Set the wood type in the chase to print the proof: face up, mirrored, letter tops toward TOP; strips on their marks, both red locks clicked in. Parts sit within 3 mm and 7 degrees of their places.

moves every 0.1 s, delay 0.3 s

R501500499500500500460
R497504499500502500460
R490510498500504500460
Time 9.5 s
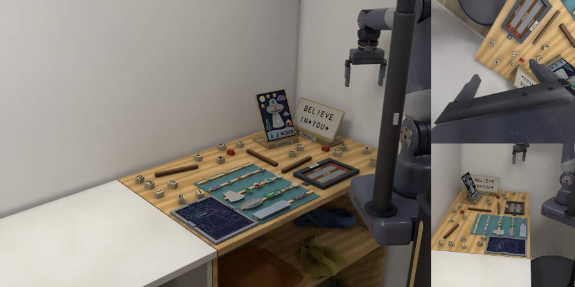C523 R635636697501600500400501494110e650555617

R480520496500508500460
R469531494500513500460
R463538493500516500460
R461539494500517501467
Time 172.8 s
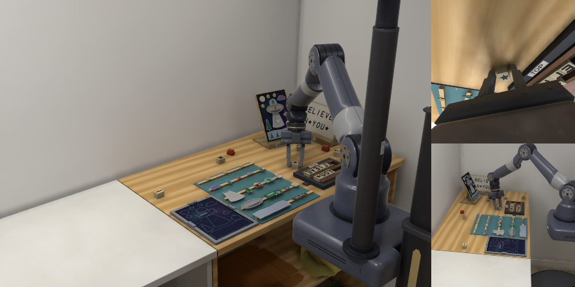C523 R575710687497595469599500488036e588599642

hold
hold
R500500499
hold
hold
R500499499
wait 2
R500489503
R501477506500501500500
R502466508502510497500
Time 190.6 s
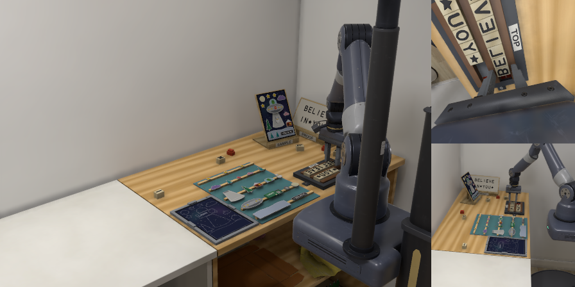C523 R609706682499600498436501577037e606582631

R482470503501492500500
R465470506501484500500
R450481508500478500500
R442493509500475500500
R440500508501474501500
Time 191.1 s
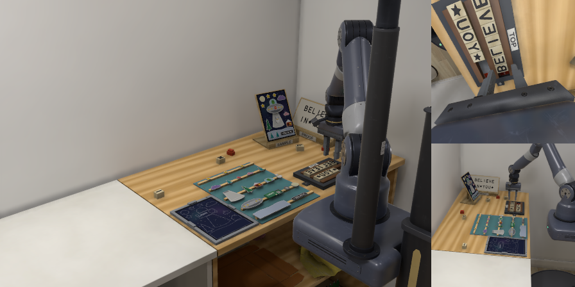C523 R606698683499600498433500574037e604578627

R438500509501473501500
R439500509501473501500
R437499509501473501500
R439499509500474500500
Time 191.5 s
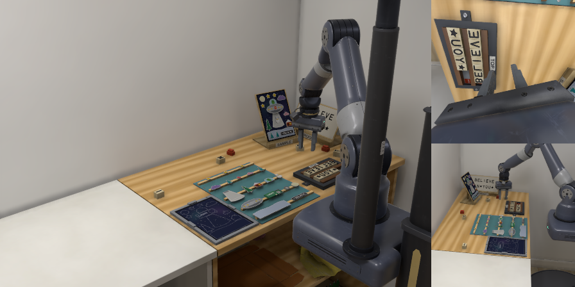C523 R582693687499600499411500546037e592578626

R440500509500474500500
R438500509501473501500
R440500509501473501500
R439500509501473501500
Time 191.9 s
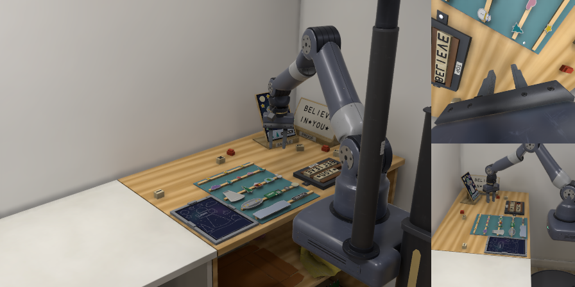C523 R556693691500600499400500508037e578584629

R441500509501474501500
R442502508501475501500
R448507508500477500500
R465514505500485500500
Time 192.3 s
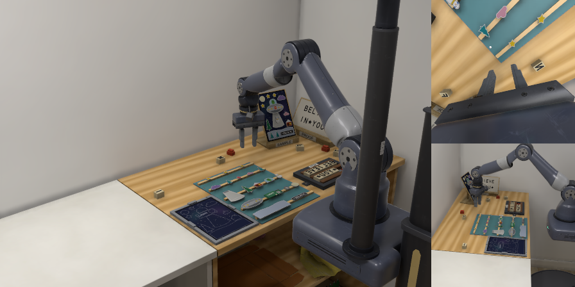C523 R529693696500600499406500467037e564595631

R485518503501493501500
R497512501
hold
hold
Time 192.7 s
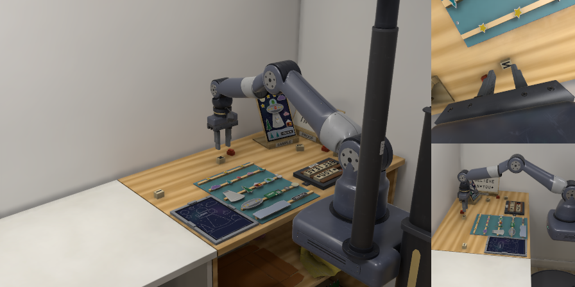C523 R507697699501600499421500439037e553611634

hold
hold
hold
R502499500
hold
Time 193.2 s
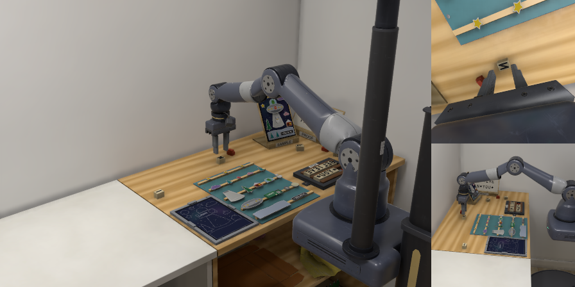C523 R506700700500600500422500438037e552613634

hold
R501499499
hold
R501500499
R500507498500498500500
R499514497500496500500
R499517498500496500500
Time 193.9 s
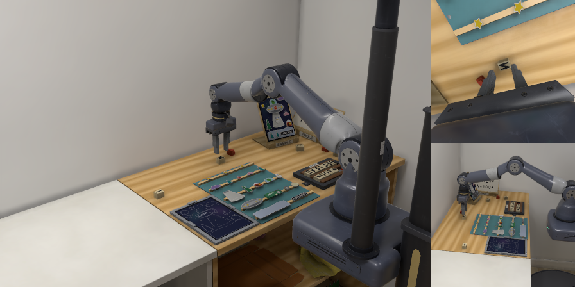C523 R507700700500600500422500438037e552613634

R500514499
R501508500
hold
hold
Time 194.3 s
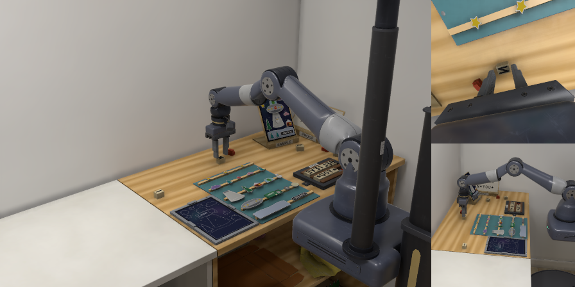C523 R506705699500600500424500435037e551615635

R500499499
hold
hold
hold
